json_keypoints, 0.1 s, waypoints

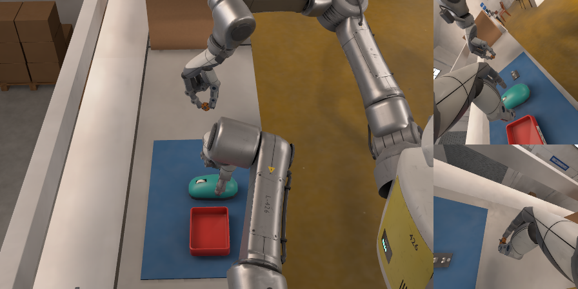R 498 -406 79, -16 16 -97, 87 -44 -22, 7, tips 16 35 134, 17 68 135, 7 48 70, -11 45 62. L 486 -162 76, 15 -3 -99, 0 100 -3, 38, tips 13 -13 134, 16 -87 136, 7 -47 77, -10 -43 69. Camera 549 620 891, -5 -73 -68, -100 8 -1
{"right": {"points": [517.7, -426.0, 196.3, 486.7, -400.6, 82.4, 510.0, -412.3, 76.6], "thumb": [16.0, 34.9, 133.7], "index": [16.9, 67.8, 135.2], "middle": [7.1, 48.0, 69.9], "ring": [-10.5, 45.3, 62.2]}, "left": {"points": [468.8, -157.8, 194.3, 486.3, -132.9, 74.7, 486.5, -190.5, 76.7], "thumb": [12.5, -13.4, 133.8], "index": [16.4, -87.3, 135.5], "middle": [6.6, -47.1, 77.4], "ring": [-10.5, -43.5, 69.5]}}

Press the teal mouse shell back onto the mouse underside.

{"right": {"points": [523.1, -349.4, 194.3, 497.1, -321.3, 80.1, 516.5, -324.8, 76.6], "thumb": [16.3, 40.8, 132.3], "index": [17.2, 62.5, 133.4], "middle": [7.0, 47.5, 70.7], "ring": [-10.5, 44.0, 63.3]}, "left": {"points": [462.3, -68.6, 212.7, 479.3, -44.5, 92.7, 478.8, -102.7, 95.1], "thumb": [11.9, -13.7, 133.7], "index": [16.3, -87.4, 135.5], "middle": [6.6, -47.1, 80.4], "ring": [-10.5, -43.5, 71.5]}}
